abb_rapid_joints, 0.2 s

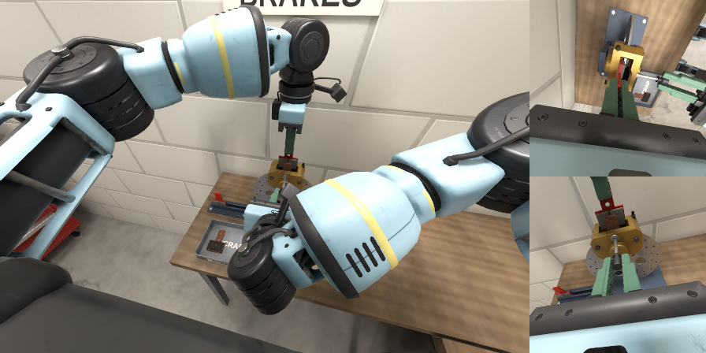R joints 129 -3 -113 122 34 -107 129, 459 38 213, 94 0 -34, 0 -100 0, 14. L joints 131 11 -93 70 105 -96 -31, 559 39 278, 0 0 -100, -100 1 0, 3. Torso joints 422. Base. Head 13 44. Camera 186 18 534, 70 16 -69, 22 -98 0
T_ROB_R: MoveAbsJ [129.3,-2.8,-113.3,122.3,33.6,-106.8,128.7], vmax, fine, tool0;
T_ROB_R: g_MoveTo 14.1;
T_ROB_L: MoveAbsJ [131.5,11.0,-93.0,70.1,104.9,-95.6,-31.1], vmax, fine, tool0;
T_ROB_L: g_MoveTo 3.4;
Set_torso [422.2];
Set_base [0.0,0.0,0.0];
Set_head [12.7,44.0];

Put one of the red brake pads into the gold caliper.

T_ROB_R: g_MoveTo 0.4;
T_ROB_L: MoveAbsJ [130.5,11.1,-93.2,70.3,104.2,-94.8,-31.0], vmax, fine, tool0;
T_ROB_L: g_MoveTo 0.0;
Set_base [-0.1,0.0,0.0];
